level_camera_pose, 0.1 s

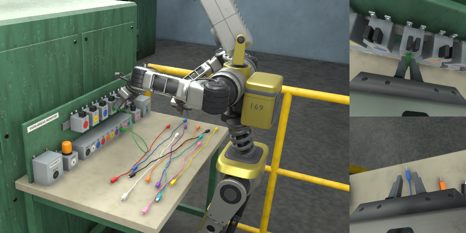R 98 751 1860, 23 81 54, 92 0 -38, 29. L -234 630 1608, -53 82 22, 39 0 92, 13. Base. Camera 809, 2 38 92, 100 -6 0
R525688715523581554592500462029 L442657652447582522539500592013 B500500500

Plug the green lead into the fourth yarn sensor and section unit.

R524688715523581554592499462029 L441657652445581523539500592000
